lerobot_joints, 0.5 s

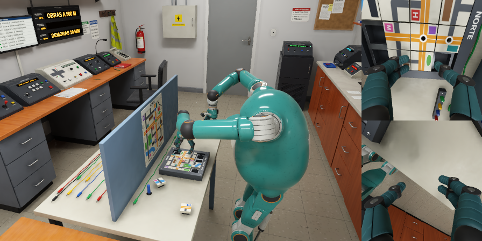R joints 64 86 -68 135 -98 76 -69, 308 -283 118, 0 0 -100, 69 -72 0, 68, tips 0 -43 146, 12 42 146, -12 42 147. L joints 87 14 -81 71 -97 80 74, 439 -77 55, -2 0 -100, 100 0 -2, 51, tips 0 34 146, 12 -33 146, -12 -34 146. Torso joints 486. Base. Camera 85 1243 910, 25 -87 -43, -96 -27 -1
{"right_j1.pos": 63.6, "right_j2.pos": 85.8, "right_j3.pos": -67.7, "right_j4.pos": 134.7, "right_j5.pos": -97.5, "right_j6.pos": 75.9, "right_j7.pos": -68.7, "right_grip.pos": 54, "right_thumb_x.pos": 0.0, "right_thumb_y.pos": -42.8, "right_thumb_z.pos": 145.7, "right_index_x.pos": 11.5, "right_index_y.pos": 42.0, "right_index_z.pos": 146.2, "right_middle_x.pos": -11.5, "right_middle_y.pos": 41.9, "right_middle_z.pos": 146.9, "left_j1.pos": 86.6, "left_j2.pos": 13.8, "left_j3.pos": -80.8, "left_j4.pos": 70.7, "left_j5.pos": -97.2, "left_j6.pos": 79.8, "left_j7.pos": 74.2, "left_grip.pos": 40, "left_thumb_x.pos": 0.0, "left_thumb_y.pos": 34.2, "left_thumb_z.pos": 145.6, "left_index_x.pos": 11.5, "left_index_y.pos": -33.5, "left_index_z.pos": 146.3, "left_middle_x.pos": -11.5, "left_middle_y.pos": -33.6, "left_middle_z.pos": 146.4, "t1.pos": 485.9, "forward.pos": 0.0, "left.pos": 0.0, "turn_left.pos": 0.0}

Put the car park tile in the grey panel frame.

{"right_j1.pos": 63.6, "right_j2.pos": 85.8, "right_j3.pos": -67.7, "right_j4.pos": 134.7, "right_j5.pos": -97.5, "right_j6.pos": 75.9, "right_j7.pos": -68.7, "right_grip.pos": 54, "right_thumb_x.pos": 0.0, "right_thumb_y.pos": -42.7, "right_thumb_z.pos": 145.8, "right_index_x.pos": 11.5, "right_index_y.pos": 42.5, "right_index_z.pos": 146.1, "right_middle_x.pos": -11.5, "right_middle_y.pos": 41.8, "right_middle_z.pos": 147.0, "left_j1.pos": 83.9, "left_j2.pos": 31.5, "left_j3.pos": -80.3, "left_j4.pos": 93.6, "left_j5.pos": -97.7, "left_j6.pos": 80.6, "left_j7.pos": 82.5, "left_grip.pos": 54, "left_thumb_x.pos": 0.0, "left_thumb_y.pos": 43.5, "left_thumb_z.pos": 145.6, "left_index_x.pos": 11.5, "left_index_y.pos": -41.8, "left_index_z.pos": 146.3, "left_middle_x.pos": -11.5, "left_middle_y.pos": -41.5, "left_middle_z.pos": 146.4, "t1.pos": 486.1, "forward.pos": 0.0, "left.pos": -0.2, "turn_left.pos": 0.0}
